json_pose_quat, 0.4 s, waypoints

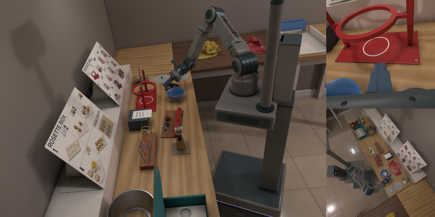R 597 -55 74, 62 63 -46, 64 -75 -17, 0. Base. Camera -164 1330 995, 41 -71 -58, -90 -42 -13
{"arm": {"position": [0.597, -0.055, 0.074], "rotation": [0.245, -0.817, -0.252, -0.458], "gripper": 0.000}, "base": [0.000, 0.000, 0.000]}

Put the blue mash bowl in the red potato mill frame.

{"arm": {"position": [0.583, -0.057, 0.080], "rotation": [0.249, -0.807, -0.239, -0.479], "gripper": 0.019}}
